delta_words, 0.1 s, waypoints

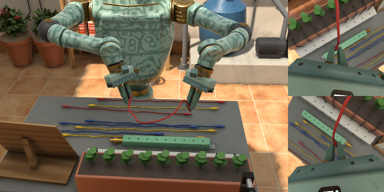R -88 781 1100, 28 91 -29, -74 1 -67, 11. L 148 763 1027, -32 90 -29, -68 0 74, 11. Base. Camera 993, -2 57 82, 100 3 0

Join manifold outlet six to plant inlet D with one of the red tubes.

R right 51 down 49 near 19 tipnear 8 ccw 13 tipright 10 close 11 L left 7 down 48 near 38 tipnear 8 cw 10 tipleft 10 close 11 B500500500
